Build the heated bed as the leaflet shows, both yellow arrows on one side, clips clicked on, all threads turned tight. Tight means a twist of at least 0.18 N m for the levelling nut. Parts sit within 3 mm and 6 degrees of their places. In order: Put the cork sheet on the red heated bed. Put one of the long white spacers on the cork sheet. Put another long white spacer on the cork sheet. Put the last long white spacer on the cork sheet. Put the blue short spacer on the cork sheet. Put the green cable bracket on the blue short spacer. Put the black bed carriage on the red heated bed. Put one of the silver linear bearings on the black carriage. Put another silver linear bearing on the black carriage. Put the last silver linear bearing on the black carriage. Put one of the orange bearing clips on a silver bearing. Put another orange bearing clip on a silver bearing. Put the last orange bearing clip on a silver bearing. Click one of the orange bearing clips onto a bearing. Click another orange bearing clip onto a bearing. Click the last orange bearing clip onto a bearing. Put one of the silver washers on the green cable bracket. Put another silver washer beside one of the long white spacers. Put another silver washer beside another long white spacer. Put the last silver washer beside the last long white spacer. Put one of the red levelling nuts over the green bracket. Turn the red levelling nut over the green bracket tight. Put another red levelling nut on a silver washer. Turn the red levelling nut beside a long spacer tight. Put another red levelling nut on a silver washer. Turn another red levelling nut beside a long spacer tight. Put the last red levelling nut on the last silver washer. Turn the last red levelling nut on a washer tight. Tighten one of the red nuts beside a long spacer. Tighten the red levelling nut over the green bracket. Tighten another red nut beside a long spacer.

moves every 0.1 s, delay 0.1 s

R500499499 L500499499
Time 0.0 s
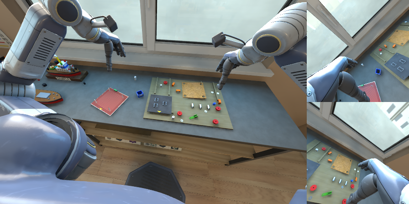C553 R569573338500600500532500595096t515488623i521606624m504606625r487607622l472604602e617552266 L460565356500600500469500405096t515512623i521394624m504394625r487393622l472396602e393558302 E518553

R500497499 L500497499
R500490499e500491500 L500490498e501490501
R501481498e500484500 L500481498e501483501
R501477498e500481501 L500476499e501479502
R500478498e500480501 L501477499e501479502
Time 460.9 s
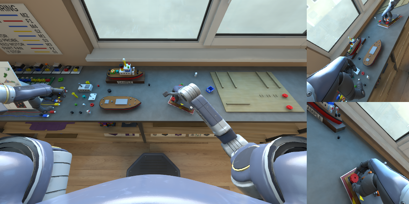C558 R536645350501600500495500600026t515527624i524570626m506566625r490543556l478542551e588618269 L395600310501600500452500412021t517478607i517428608m506457574r490460566l479461560e384592226 E500557

R501482499r500498504
R501480499i500502499r500499503l501498505
R501478499r500499506l501499503
R500482499i500498500e505492511
R500490499r500499505l501499503e504494507
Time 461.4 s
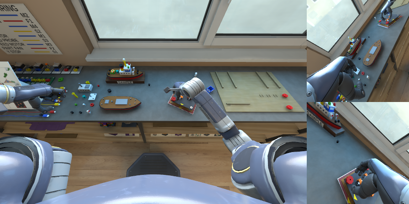C558 R536635350501600500494500600037t515521624i524574625m506573625r490541561l478540555e589616273 L395600310501600500452500412021t517478607i517428608m506457574r490460566l479461560e384592226 E500557

Rr500500502e502498502
Rr500500502l501499503
R501500499l500500502
B500499500
B500494500
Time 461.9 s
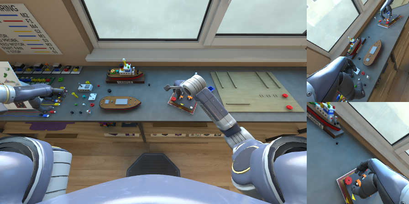C558 R536633350501600500494500600037t515521624i524573626m506573625r490540566l479539559e590614275 L395600310501600500452500412021t517478607i517428608m506457574r490460566l479461560e384592226 E500557

B501485500
B502476500
B502468500
B503461500
B503454500
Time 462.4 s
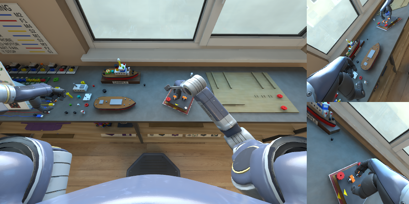C558 R536633350501600500494500600037t515521624i524573626m506573625r490540566l479539560e591614274 L395600310501600500452500412021t517478607i517428608m506457574r490460566l479461560e384592226 E500557

B504448500
B504443500
B504438500
B504434500
B504432500
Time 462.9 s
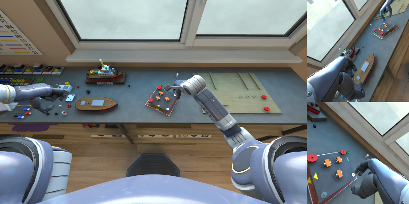C558 R536633350501600500494500600037t515521624i524573626m506573625r490540566l479539560e590614275 L395600310501600500452500412021t517478607i517428608m506457574r490460566l479461560e384592226 E500557

B504431500
B505431500
B505432500
B504434500
B504437500
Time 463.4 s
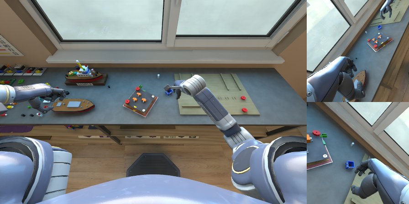C558 R535633350501600500494500600037t515521624i524573626m506573625r490540566l479539560e590614274 L395600310500600500452500412021t517478607i517428608m506457574r490460566l479461560e384592226 E500557

B504440500
B504445500
B503451500
B503458500
B503465500
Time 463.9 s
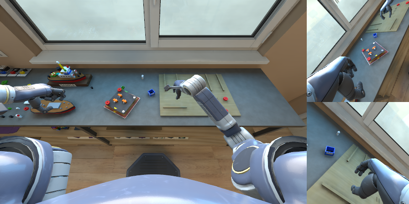C558 R535633350500600500494500600037t515521624i524573626m506573625r490540566l479539560e589614275 L394599310500600500452500412021t517478607i517428608m506457574r490460566l479461560e383592226 E500557

B502473500
B501482500
B500490500
hold
hold
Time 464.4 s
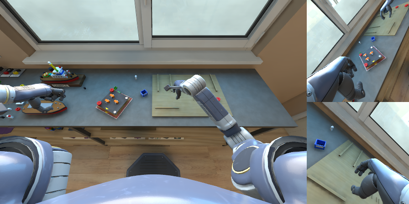C558 R535633350500600500494500600037t515521624i524573626m506573625r490540566l479539560e589614275 L394599310500600500452500412021t517478607i517428608m506457574r490460566l479461560e383592226 E500557

hold
hold
hold
hold
hold
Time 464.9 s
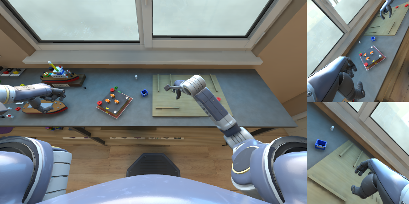C558 R535633350501600500494500600037t515521624i524573626m506573625r490540566l479539560e590614275 L395600310501600500452500412021t517478607i517428608m506457574r490460566l479461560e384592226 E500557

hold
R512499496500493500500
R526500492500486500500t500498500i500501500m501502500
R539500488500483500500
R547499485500481501500e522497462
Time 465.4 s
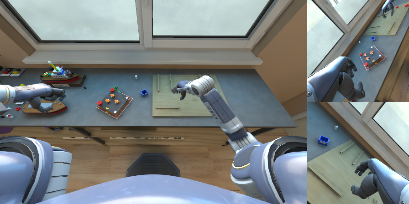C558 R545633347501600500478500597039t515520624i524574626m506574625r490540566l479539560e595615265 L395600310501600500452500412021t517478607i517428608m506457574r490460566l479461560e384592226 E500557

R551499484500481501500e522493462
R552500484500481500500e520491466
R552500484500481500500e517489472
R552499484500481500500e516488477
R551499484500481500500e515486483
